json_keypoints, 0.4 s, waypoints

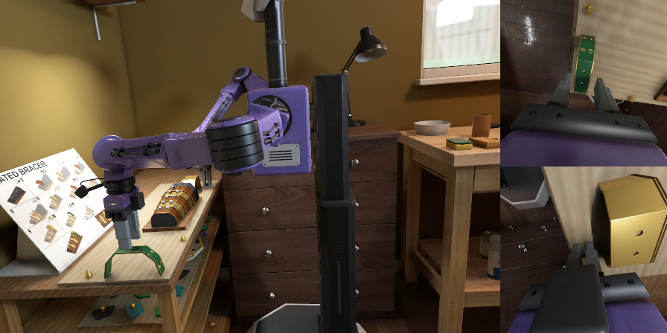R 400 -282 32, 0 0 -100, 100 8 0, 13. L 407 402 100, 0 0 -100, 7 -100 0, 43. Base. Camera -12 1118 444, 15 -96 -24, -99 -13 -8
{"right": {"points": [400.0, -282.2, 151.7, 383.5, -283.3, 31.7, 416.4, -280.6, 31.7]}, "left": {"points": [407.1, 401.4, 220.4, 409.2, 370.4, 100.3, 404.6, 433.3, 100.5]}, "base": [0.0, 0.0, 0.000]}

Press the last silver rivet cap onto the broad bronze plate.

{"right": {"points": [403.2, -264.6, 241.7, 391.5, -265.2, 121.7, 414.6, -263.3, 121.7]}, "left": {"points": [406.8, 401.5, 220.4, 408.9, 370.6, 100.3, 404.3, 433.4, 100.5]}}
